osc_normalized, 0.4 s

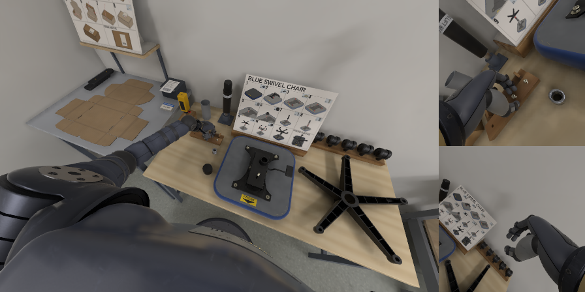R 510 -385 533, 32 11 -94, 88 32 34, 17, tips 15 31 124, 23 62 125, 6 63 125, -10 40 66, -21 39 60. L 581 267 32, 0 1 -100, -93 37 0, 23, tips 15 -28 124, 24 -66 125, 7 -66 125, -10 -40 66, -22 -39 59. Base. Head 21 57. Camera 116 25 728, 51 20 -84, 36 -93 0

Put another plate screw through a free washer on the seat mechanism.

[0.000, 0.000, 0.000, 0.000, 0.000, 0.000, 0.65, 0.000, 0.000, 0.000, 0.000, 0.000, 0.000, 0.000, 0.000, 0.000, 0.000, 0.000, 0.000, 0.000, 0.000, 0.000, 0.002, -0.001, -0.003, -0.004, 0.000, 0.006, 0.64, -0.001, -0.025, 0.003, -0.001, 0.026, 0.001, -0.001, 0.025, 0.000, 0.000, 0.000, 0.000, 0.000, 0.000, 0.000, 0.000, 0.000, 0.000, 0.000, 0.000]
